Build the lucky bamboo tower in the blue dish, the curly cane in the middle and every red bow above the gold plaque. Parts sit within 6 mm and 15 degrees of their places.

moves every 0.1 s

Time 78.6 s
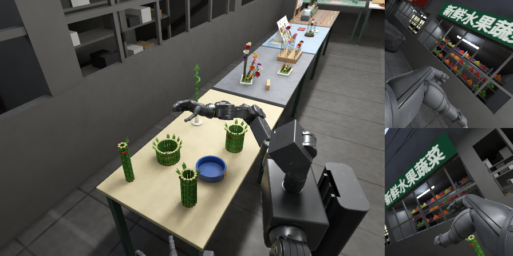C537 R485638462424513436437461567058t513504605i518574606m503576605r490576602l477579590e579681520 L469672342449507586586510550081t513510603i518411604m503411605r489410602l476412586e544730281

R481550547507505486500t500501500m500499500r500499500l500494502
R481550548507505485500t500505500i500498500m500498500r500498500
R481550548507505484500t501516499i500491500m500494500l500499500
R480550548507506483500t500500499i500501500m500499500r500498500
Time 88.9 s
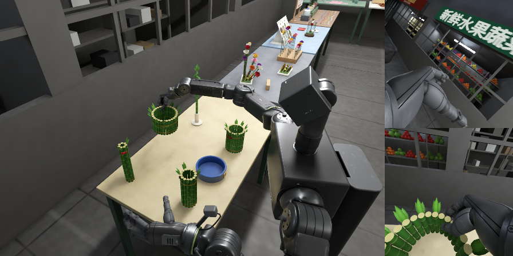C537 R454677538457584467438500579008t511529605i519550607m503549606r489545600l477563592e560647516 L469625342449507586586510550081t513510603i518411604m503411605r489410602l476412586e543685280

R501473500e500473500 L502475499e501474501
R501473499e500473500 L502474499e501473501
R502471499e500472500 L501472499e500472500
R502470499e500471500 L501472499e500471500
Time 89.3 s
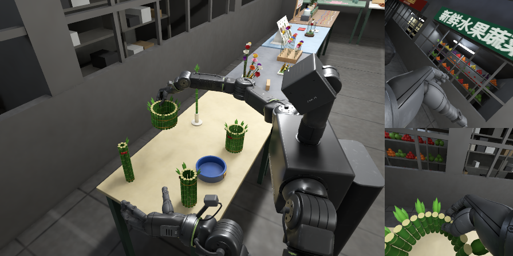C537 R454668538457584467438500579008t511529605i519550607m503549606r489545600l477563592e560639515 L469616342449507586586510550081t513510603i518411604m503411605r489410602l476412586e543676280

R502470499e500471500 L501472499e500471500
R502471499e500471500 L502473499e501472501
R502475499e500471500 L502476499e503475502
R501479500e500475500 L502480499e504479502
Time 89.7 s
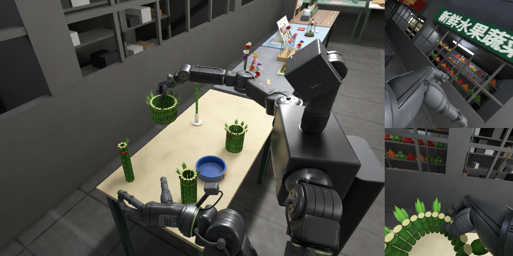C537 R454660538457584466438500578008t511529605i519550607m503549606r489545600l477563592e560630516 L469608342449507586586510550081t513510603i518411604m503411605r489410602l476412586e543668280

R501485500e500482500 L502486499e503485502
R501490499
hold
R502497499
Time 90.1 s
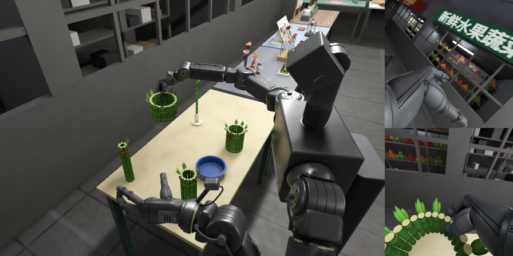C537 R454657538458584466438500579008t511529605i519550607m503549606r489545600l477563592e560625515 L469605342449507586586510550081t513510603i518411604m503411605r489410602l476412586e544664281

hold
hold
B498502497
B493510488
B486521475
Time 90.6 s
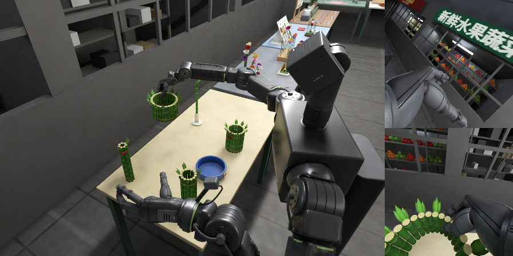C537 R456658539457584467439500579008t511529604i519550607m503549606r489545600l477563592e563625514 L469605343451507587587510549081t513510603i518411604m503411605r489410602l476412586e543664280

L504500495 B479532461
B474541450
B470548443
B468551439
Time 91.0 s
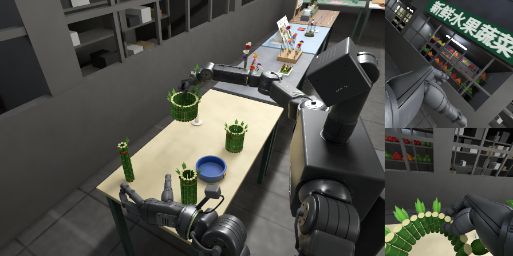C537 R487657538453584474451500587008t511529604i519550607m503549606r489545600l477563592e589625498 L472605342463507593593510536081t513510603i518411604m503411605r489410602l476412586e536664269

B468551438
B470548442
B473542449
B479533459
